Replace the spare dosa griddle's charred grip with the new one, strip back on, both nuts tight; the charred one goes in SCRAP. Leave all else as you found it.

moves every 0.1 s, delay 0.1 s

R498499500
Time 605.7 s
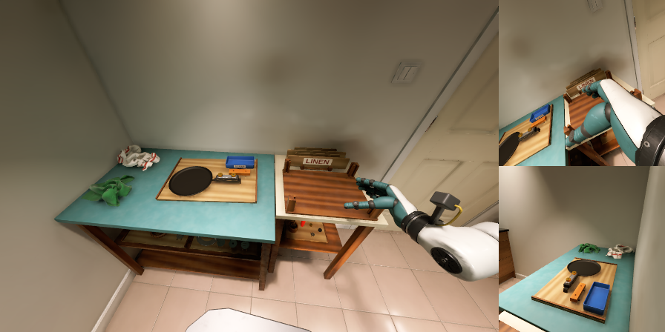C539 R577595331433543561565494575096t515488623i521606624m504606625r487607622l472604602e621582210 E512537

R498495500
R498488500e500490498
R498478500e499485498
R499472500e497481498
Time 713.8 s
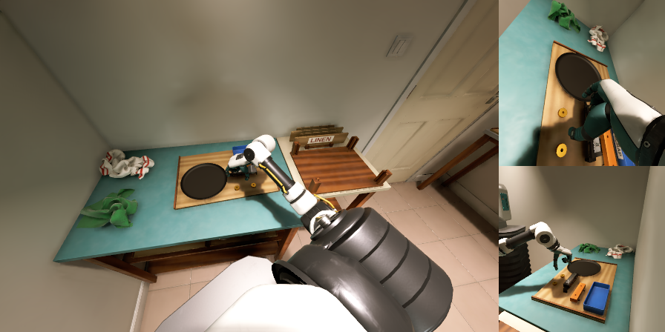C548 R488649369499600500404499528041t516508621i515585621m506543574r490540566l479539559e555620301 E462547

R502498506500512501500t500510488i501490490
R502498507500514502500t500511494i501490494
R503499508499516502500t500510498i501491499
R503499509499518502500t501509500i500495500
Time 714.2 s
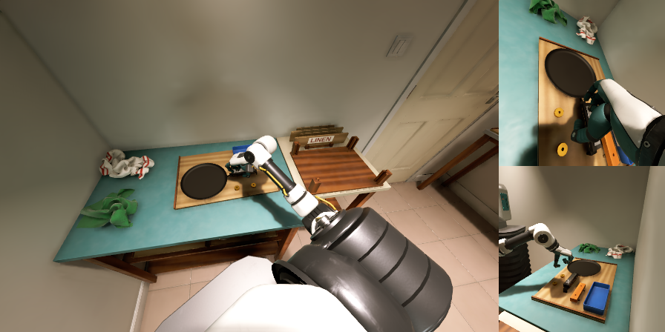C548 R489649372497600500410497544021t516521606i517572608m506543574r490540566l479539559e556621299 E462547

R503499510499520502500i501495500
R503498511499520503500t500495500i500499499
R504498511498520503500t500498499i501495498m500500498r500500498l500500499
R504498511498520502500t500500499i500498500m499500500r499500500l501500500
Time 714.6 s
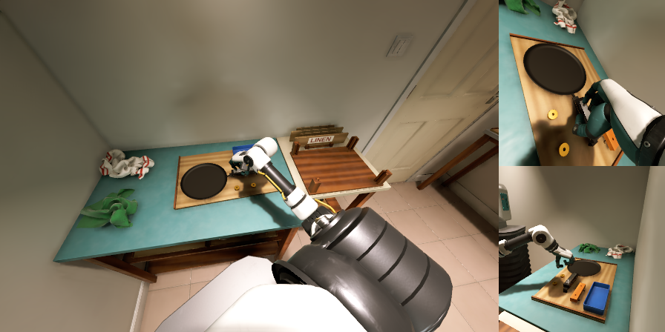C548 R490649376494600499422496563013t517527607i517567608m506543574r490540566l479539559e555622298 E462547

R503499511498521502500m500500501r499500500
R503499511498521502500t500501500r500500501l500500501
R503499511498520502500t501503499i501496499m500500499r500500499l500500499
R503498510498519502500t501502500i500500501m500501500r501500500l500501500
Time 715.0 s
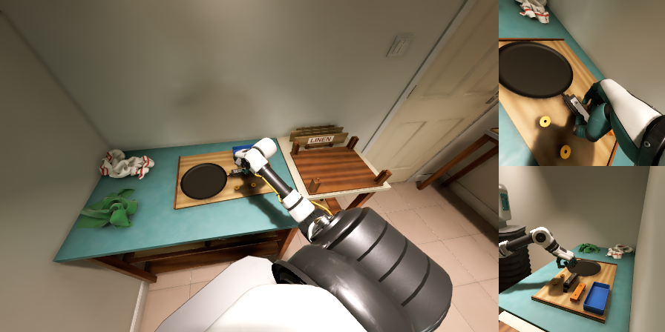C548 R492649381489599498445496584013t517526606i517565608m506543574r490540566l479539560e551624297 E462547

R503499510498518502500t500503500i500497499m500500499r500500499l500500499
R503500508498516501500t500500501i500502501m500500501r500500501l500500501
R503501507498514501500i500501500
R502501506498513501500
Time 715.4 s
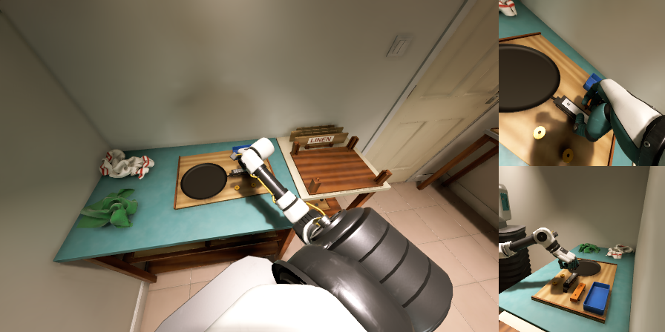C548 R493650385486599498466498594010t517529606i518564608m506543574r490540566l478539559e547625297 E462547

R502503505498511501500
R501505504499508501500
R501506503499505500500
R500506501500503500500
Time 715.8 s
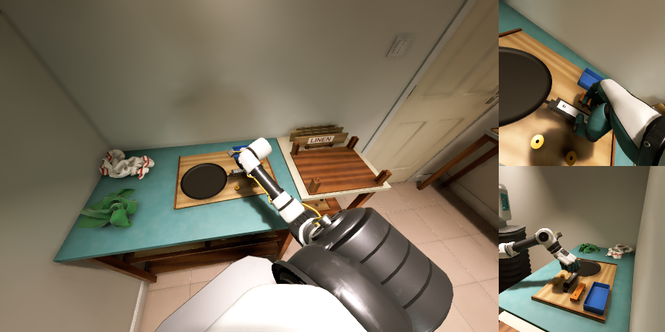C548 R494651387485599497478499598011t518528606i518565608m506543574r490540566l478539560e545625297 E462547

R500504500500502500500
hold
hold
hold
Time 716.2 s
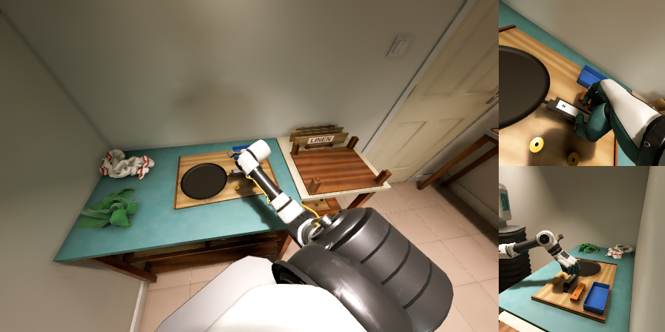C548 R494654388484599497481500598011t518528606i518565608m506543574r490540566l478539560e544626296 E462547

R499504499
R499509500500499500500
R499514500
R500514500
